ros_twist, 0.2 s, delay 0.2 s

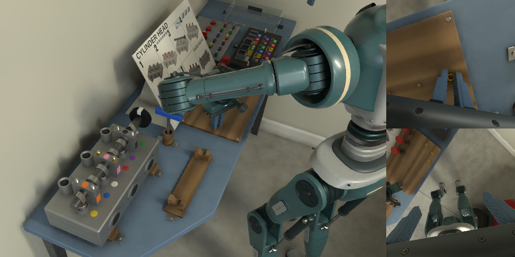R 342 -86 416, 0 0 -100, 0 -100 0, 110. L 334 252 12, 0 0 -100, -17 99 0, 12. Base. Camera -415 815 942, 59 -37 -72, -47 -88 7

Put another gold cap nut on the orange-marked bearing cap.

right_twist: {linear: {x: 0.000, y: 0.000, z: 0.000}, angular: {x: 0.00, y: 0.00, z: 0.00}}
right_gripper: {position: 0.110}
left_twist: {linear: {x: -0.004, y: 0.006, z: 0.095}, angular: {x: 0.00, y: 0.00, z: 0.09}}
left_gripper: {position: 0.000}
cmd_vel: {linear: {x: 0.000, y: 0.000}, angular: {z: 0.00}}
